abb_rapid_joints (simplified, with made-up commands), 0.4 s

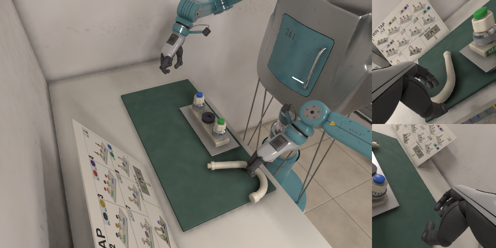R joints 15 55 -19 124 47 -68 18, 428 -274 938, 0 0 -100, 92 39 0, 16, tips 17 25 106, 17 68 108, 7 43 74. L joints 33 53 -80 134 -3 -80 91, 332 179 845, 4 -6 -100, -100 -8 -3, 46, tips 15 -16 124, 23 -75 126, 6 -79 125. Torso joints 357. Base. Camera 754 497 1480, -33 -64 -70, -90 43 3
T_ROB_R: MoveAbsJ [15.0,55.4,-19.3,124.2,46.7,-67.8,17.6], v10, fine, tool0;
T_ROB_R: g_MoveTo 15.8;
T_ROB_R: Set_thumb [17.3,25.0,106.0];
T_ROB_R: Set_index [17.1,68.3,107.6];
T_ROB_R: Set_middle [6.5,43.2,74.0];
T_ROB_L: MoveAbsJ [33.4,53.5,-80.1,133.9,-2.8,-79.6,90.5], v10, fine, tool0;
T_ROB_L: g_MoveTo 45.8;
T_ROB_L: Set_thumb [14.9,-16.0,124.5];
T_ROB_L: Set_index [23.3,-74.5,125.5];
T_ROB_L: Set_middle [6.4,-79.1,124.9];
Set_torso [357.0];
Set_base [0.0,0.0,0.0];

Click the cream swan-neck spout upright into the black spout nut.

T_ROB_R: g_MoveTo 15.7;
T_ROB_R: Set_thumb [17.3,25.1,106.0];
T_ROB_R: Set_index [16.9,68.3,107.5];
T_ROB_R: Set_middle [6.5,43.2,74.1];
T_ROB_L: MoveAbsJ [38.2,57.6,-81.4,134.6,3.2,-68.2,77.3], v50, fine, tool0;
T_ROB_L: g_MoveTo 37.3;
T_ROB_L: Set_thumb [14.8,-21.0,124.3];
T_ROB_L: Set_index [23.3,-72.5,125.5];
T_ROB_L: Set_middle [6.3,-75.4,124.8];
Set_base [0.1,-0.1,0.0];
